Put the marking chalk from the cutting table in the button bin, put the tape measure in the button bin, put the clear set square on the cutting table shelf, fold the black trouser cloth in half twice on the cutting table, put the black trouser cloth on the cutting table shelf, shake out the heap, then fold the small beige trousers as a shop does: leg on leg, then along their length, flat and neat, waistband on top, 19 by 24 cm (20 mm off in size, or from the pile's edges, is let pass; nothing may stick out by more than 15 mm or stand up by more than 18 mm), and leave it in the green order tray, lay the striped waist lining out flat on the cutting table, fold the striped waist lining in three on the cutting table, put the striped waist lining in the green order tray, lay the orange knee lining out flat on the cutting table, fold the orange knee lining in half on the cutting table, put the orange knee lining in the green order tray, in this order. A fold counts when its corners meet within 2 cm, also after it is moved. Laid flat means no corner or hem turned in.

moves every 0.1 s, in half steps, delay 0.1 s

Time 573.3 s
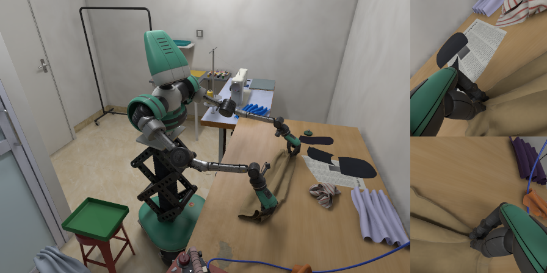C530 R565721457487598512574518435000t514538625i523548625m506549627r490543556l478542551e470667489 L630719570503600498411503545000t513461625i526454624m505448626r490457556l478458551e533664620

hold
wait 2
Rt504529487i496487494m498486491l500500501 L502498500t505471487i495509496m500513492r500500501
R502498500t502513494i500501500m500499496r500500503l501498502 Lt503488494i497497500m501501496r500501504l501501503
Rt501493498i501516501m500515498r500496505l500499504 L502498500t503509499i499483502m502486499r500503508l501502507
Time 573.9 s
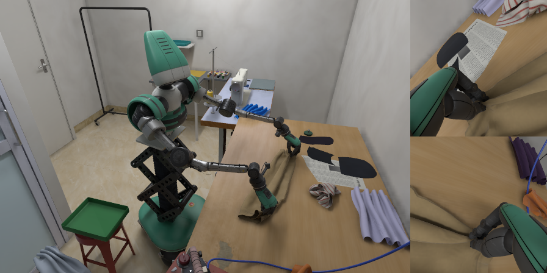C530 R565721457487598512574517435000t515537625i525547625m507550627r490543556l478542551e470667489 L631719570503600498411503545000t512460625i526454624m504448626r490457556l478458551e533664620

R504500500t500484499i499524501m500519499r500497509l500498505 L502498500t503519499i499475501m502483499r500502505l501502505
Rt500479500i499522499m499521499l500499504 L502498500t503522501i500477499m501480501
R502498500t500486501m499513500l500500502 L502498498t500514501i499485499m500489501r500500502l500500502
R502498500t500495500i499505500m499505500l501500502 Lt500504500i499495499
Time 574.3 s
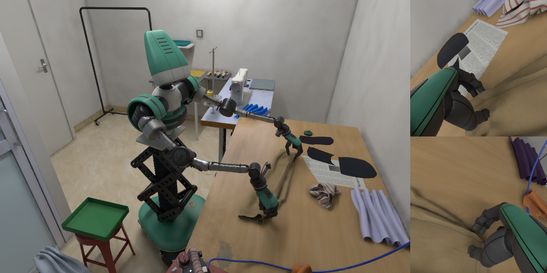C530 R565721457487598512574518435028t515525624i524568626m507568625r490540564l478540556e471667490 L631719570503600498411503545028t515475624i524432626m506432625r490459562l479460556e533663619

Ri500501500r500500501 L502498500i499500500l500500502
R502500500t500501500 L502500500m500501500r500500502
Rl500500502 L502500500l500500501
R502498500 L502498500
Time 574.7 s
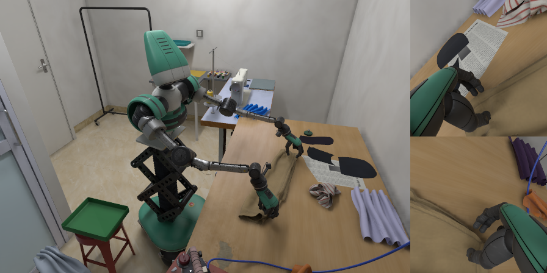C530 R566721457487598512574518435037t515520624i524573625m506573625r490540566l479540558e472666490 L632719570503600498411503545036t516479624i523428625m506427626r490460565l478461559e533662618

R504498500 L502498500
L502498498
R502498500 L502500500
hold
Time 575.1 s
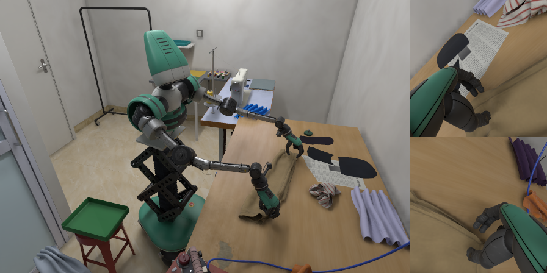C530 R566720457487598512574517435037t515521624i524573625m506573625r490540566l478540559e473665490 L632719570503600498411503545036t516479624i523428625m506428625r490460566l478460559e534660617

hold
hold
R498482500 L496480500
R494462501 L492460503
R488440503500496498500 L485442510500502500500
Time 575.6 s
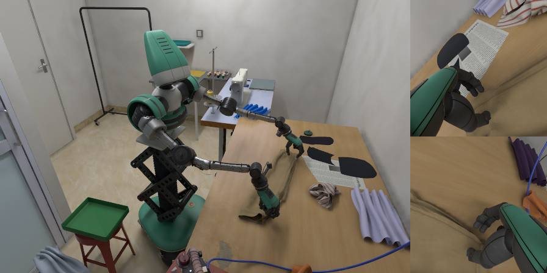C530 R566719457487598512574518435037t515521624i524573625m506573625r490540566l478540559e472665490 L632718570503600498411503545036t516479624i523428625m506428625r490460566l478460559e534661618

R481430506498492496500 L476432517500504498500
R470430505497484492500 L465432530498506498500
R461436508495478490500e443516456 L458440539498510498500e490526579
R455442509495474490500 L454446545498512500500
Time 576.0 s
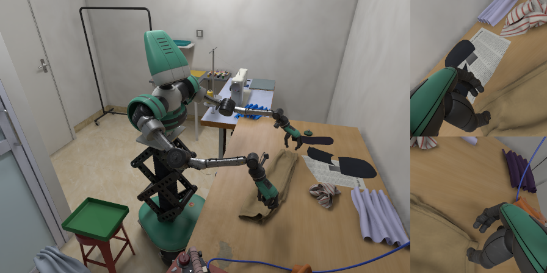C530 R563706458489599509579514440037t515521624i524573625m506573625r490540566l478540559e466667485 L627704573504600498412505547036t516479624i523428625m506428625r490460566l478460559e532667630

R455444509495472488500 L454446545498512500500
R457442509495474488500 L454444545498512498500
R455442509495474488500 L454446545498512498500
R455444509495472490500 L456446545498512500500
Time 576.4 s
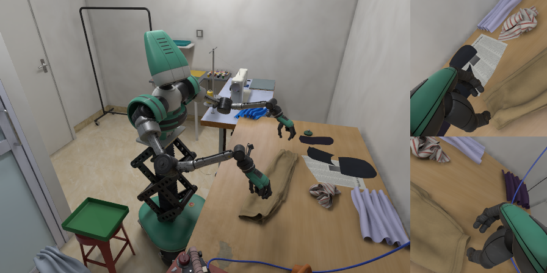C530 R554694459497600503589504455037t515521624i524573625m506573625r490540566l478540559e453670477 L618693583506600496416507554036t516479624i523428625m506428625r490460566l478460559e530670646

R457446509495474490500 L458448545498512500500
R466456506497478492500 L466456536500510500500
R476468505497484494500 L475470527500508500500
R488482501500492496500 L487484513
